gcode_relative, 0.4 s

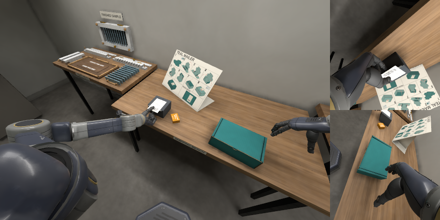R 528 -370 175, -9 -15 -98, 50 85 -18, 96, tips 15 -12 123, 21 106 124, 4 106 125, -12 107 122, -28 105 102. L 581 279 77, 98 -18 0, 0 0 100, 12, tips 15 -27 125, 15 -66 125, 6 -44 74, -10 -40 66, -21 -39 60. Base. Head 20 46. Camera 109 27 628, 65 24 -72, 34 -94 0

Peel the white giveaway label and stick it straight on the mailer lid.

T2 G91 G1 X-0.6 Y0.1 Z-0.3 A0.0 B0.0 C0.0 S3.7
T2 M100 (thumb) -0.1 -6.6 0.7
T2 M100 (index) 0.3 4.5 0.0
